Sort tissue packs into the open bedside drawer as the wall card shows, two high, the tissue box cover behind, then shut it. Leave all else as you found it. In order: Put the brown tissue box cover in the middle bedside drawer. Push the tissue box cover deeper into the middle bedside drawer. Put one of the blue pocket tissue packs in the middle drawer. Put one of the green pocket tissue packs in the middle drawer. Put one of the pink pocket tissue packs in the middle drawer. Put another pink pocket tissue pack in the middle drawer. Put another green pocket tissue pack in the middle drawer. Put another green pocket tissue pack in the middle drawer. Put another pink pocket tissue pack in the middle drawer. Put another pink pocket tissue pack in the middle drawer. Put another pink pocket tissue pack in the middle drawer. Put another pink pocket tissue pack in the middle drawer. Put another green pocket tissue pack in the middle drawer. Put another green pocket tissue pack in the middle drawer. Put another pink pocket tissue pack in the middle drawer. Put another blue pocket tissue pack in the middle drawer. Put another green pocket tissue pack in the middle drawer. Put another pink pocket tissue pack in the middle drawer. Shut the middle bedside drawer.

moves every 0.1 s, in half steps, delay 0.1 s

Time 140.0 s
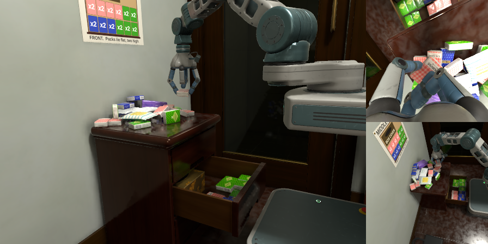C514 R500530525498600502401498513038t500472658i477500597m500529658r515500629e537443469

R584500423498470498500
R582502423498468498500
R582508425498466498500
R579516427500466496500
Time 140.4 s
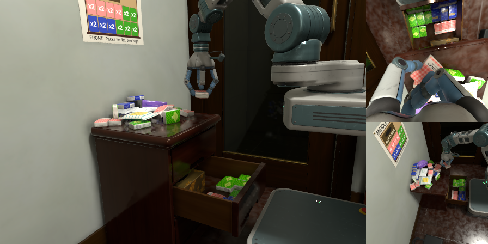C514 R517530509498600501401498490038t500472658i477500597m500529658r515500629e548432454

R573532432500464496500e538484450
R562548437498464498500e532496466
R551566448498464498500
R538580456500462498500
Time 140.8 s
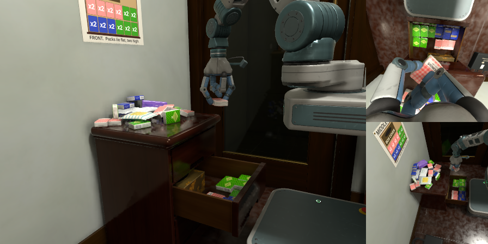C514 R532538495498600501407499465038t500472658i477500597m500529658r515500629e557428444

R524594467500462498500
R513602477500466498500
R502608486500468500500
R495610491500468500500e472564549
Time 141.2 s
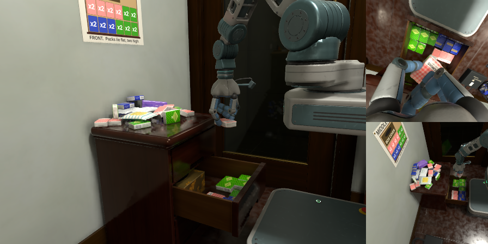C514 R536559489499600500419499441038t500472658i477500597m500529658r515500629e556434449

R493610495500470500500e472576547
R493610495502470500500
R493610495502470500500
R493610495502472500500
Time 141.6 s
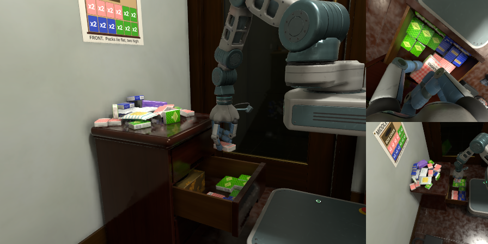C514 R535582488499600499435499424038t500472658i477500597m500529658r515500629e550449460

R490606499502476500500
R490602503502482500500e478592530
R487596505500490502500
R487588507502496502500
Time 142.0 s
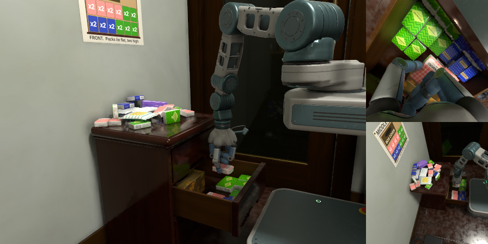C514 R533605487500600499448499415038t500472658i477500597m500529658r515500629e543468468

R491574507
R494560503502500500500
R498548502
R500540500
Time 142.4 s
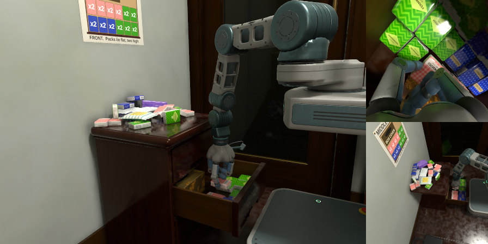C514 R531620488500600499449499414038t500472658i477500597m500529658r515500629e540484472

R504530498
R504520498
R502510498
hold
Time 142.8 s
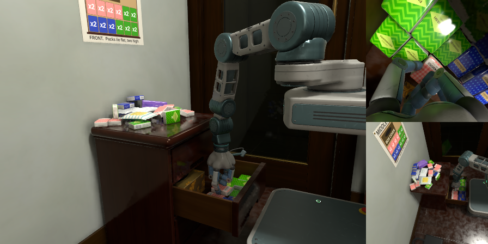C514 R532626488499600500449499414038t500472658i477500597m500529658r515500629e540490473

hold
hold
Rt500488500m500508499
Rt500487500
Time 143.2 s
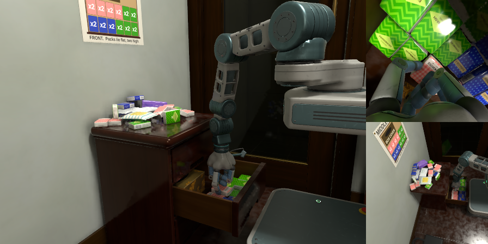C514 R532626488499600500449500414038t500472658i477500597m500529658r515500629e540490473

Rm500508499
Rm500508500
hold
hold
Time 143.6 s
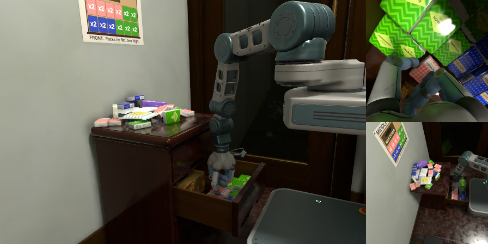C514 R532626488499600500449500414057t500461658i477500597m500537657r515500629e540490473

hold
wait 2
R502486500500502500500
R502468498500506500500
R506438497498512500500
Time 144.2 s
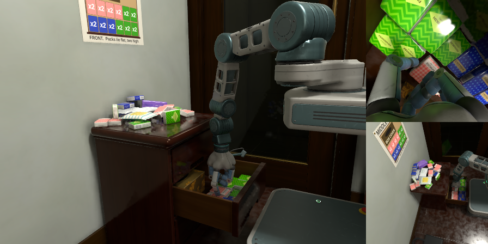C514 R532625488499600500448500414060t500460658i477500597m500539657r515500629e540489473

R509414495498518500500
R511400495498520500500
R513394493496520500500e528406467
R513392495496522500500e531408461
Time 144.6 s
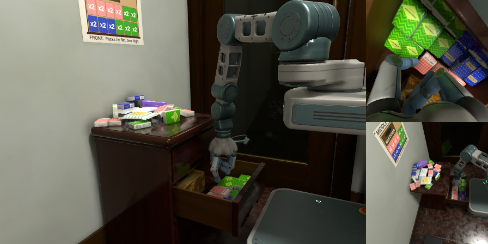C514 R534608487499600500439499421062t500460658i477500597m500540657r515500629e542473471

R510390497496522500500e529408463
R506392501494522499500e526414467
R505390505496522500500
R507392507496522500500
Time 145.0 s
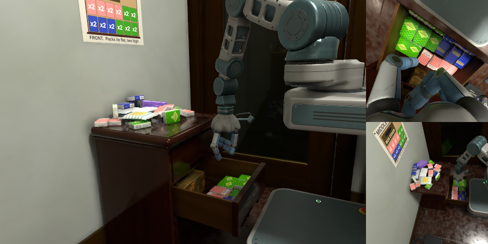C514 R536585486499600498427497431062t500460658i477500597m500540657r515500629e549454463

R507392507496522500500
R505390507494522497500
R503390508494522497500
R498392514496522500500e526450451
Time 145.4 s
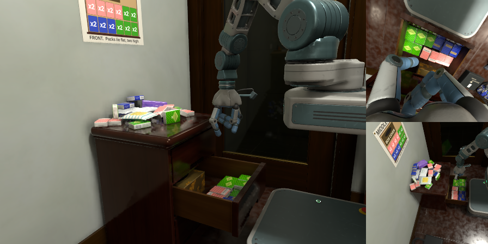C514 R537562487498600496417496444062t500460658i477500597m500540657r515500629e555437454

R492394519496524500500
R478400530496526500500
R464408544494528499500
R449426556494530499500
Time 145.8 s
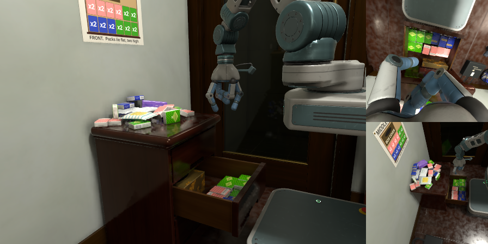C514 R535540491498600495409496459062t500460658i477500597m500540657r515500629e559428445

R436442565494530499500
R427464572496526500500
R422480575496524502500
R418492575496524502500
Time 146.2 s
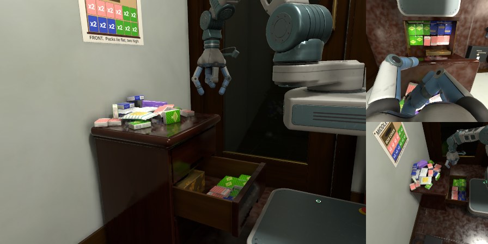C514 R523528504497600492402496479062t500460658i477500597m500540657r515500629e553429452

R418498577498522502500
R416500575498522502500e457548575
R418500575498522502500
R418500575500522502500
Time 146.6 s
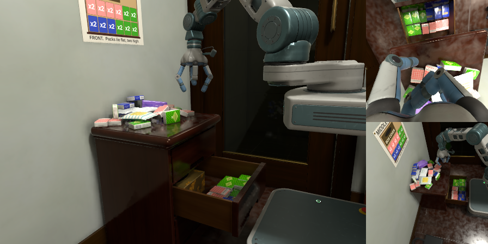C514 R506526519496599490400495496062t500460658i477500597m500540657r515500629e543437468

R418502577500520502500
R421502573498520502500
R427502568498520502500
R445502552500516502500
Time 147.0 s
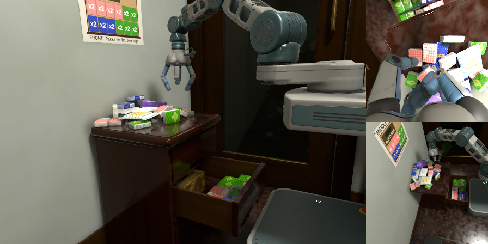C514 R489526535495599490401496511062t500460658i477500597m500540657r515500629e535447486

R464500532500510504500
R482500516
R495500507
hold
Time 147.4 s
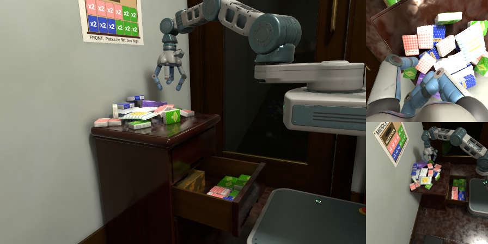C514 R481527542494599490402496519062t500460658i477500597m500540657r515500629e532453498

hold
hold
R498514502502498498500
R494530503506494497500
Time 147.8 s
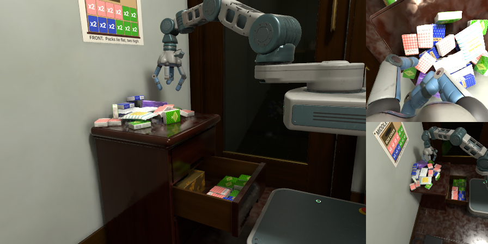C514 R481526542493599490402495519062t500460658i477500597m500540657r515500629e533453498

R488556503515488494500
R488572503519486492500e455562442
R490576501517488492500
R496566503511494493500
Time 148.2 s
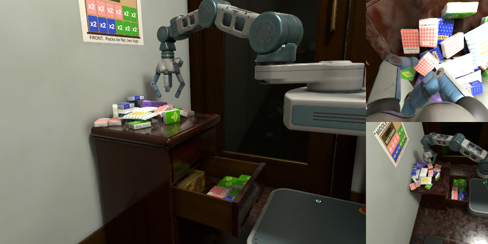C514 R479537543497600497401497512062t500460658i477500597m500540657r515500629e527461491

R498550502506496497500
R498536500504498498500
R500520500
hold
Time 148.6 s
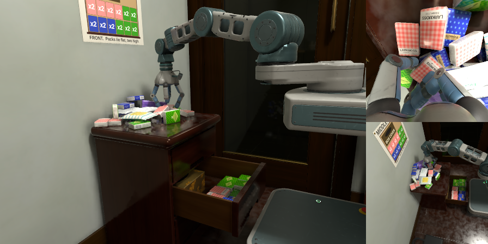C514 R478548544499600501400499508062t500460658i477500597m500540657r515500629e523467489

hold
hold
R500500500
Rt500514500m500492501
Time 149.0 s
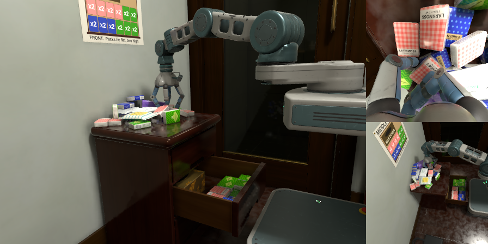C514 R478549544500600502400499508062t500460658i477500597m500540657r515500629e523468488

hold
Rm500491501
Rm500490499
Rm500492499
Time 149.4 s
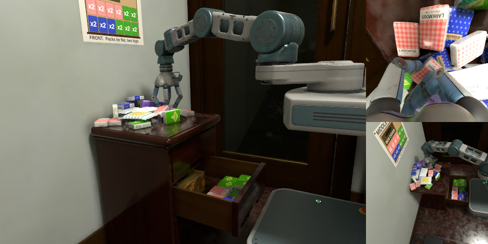C514 R478549544500600502400499508043t500472658i477500597m500534659r515500629e523468488

hold
hold
hold
hold
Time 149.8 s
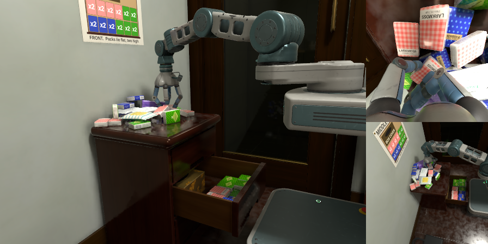C514 R478549544500600502400499508038t500472658i477500597m500529658r515500629e523468488

hold
R500484500
R502466498
R509444495
R515432490
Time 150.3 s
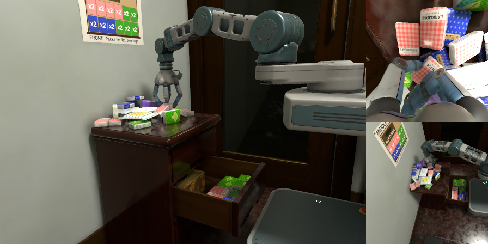C514 R478546544499600502400499508038t500472658i477500597m500529658r515500629e524466488

R517440490e512466481
R517460490e510480483
R511480495
hold
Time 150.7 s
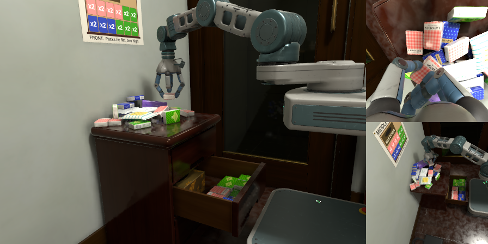C514 R482534542499600502400499508038t500472658i477500597m500529658r515500629e526459484

hold
hold
hold
hold
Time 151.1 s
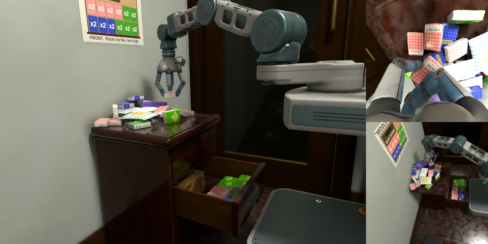C514 R482533542500600502400499508038t500472658i477500597m500529658r515500629e526458484

R508500487500498500500
R520500470500492500500
R537498444500486500500
R549498425500482500500
